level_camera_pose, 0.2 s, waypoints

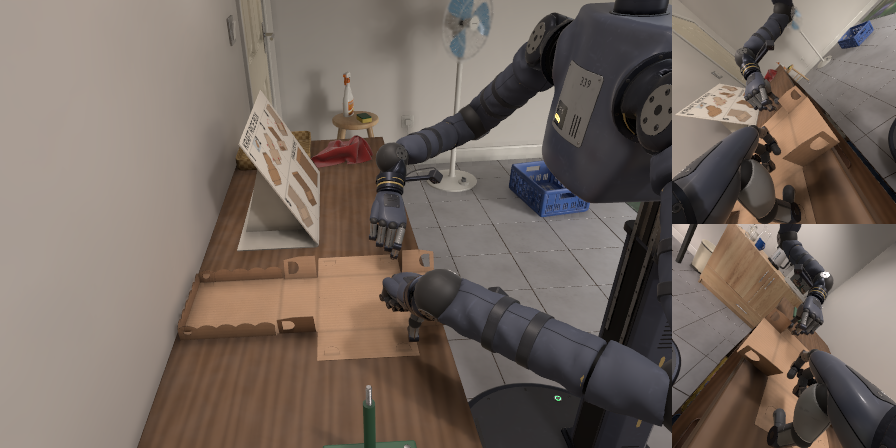R 90 611 917, -16 96 -23, 0 -23 -97, 28, tips 16 17 107, 16 78 108, 6 43 74, -10 41 66, -22 39 60. L 99 611 709, -17 96 21, 8 23 -97, 29, tips 16 -17 107, 16 -78 108, 6 -44 75, -10 -40 66, -21 -39 60. Base. Camera 636, -2 50 87, 100 5 0
R522653479484596477500477403028t500500500i500500500m500500500r500500500l500500500 L525653427483596521508523403029t500500500i500500500m500500500r500500500l500500500 B500500500

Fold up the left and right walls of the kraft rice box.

R522660489488599494504495400028t500499500r500500499l501500499 L525660418488599504503505400029r500500501l501500500
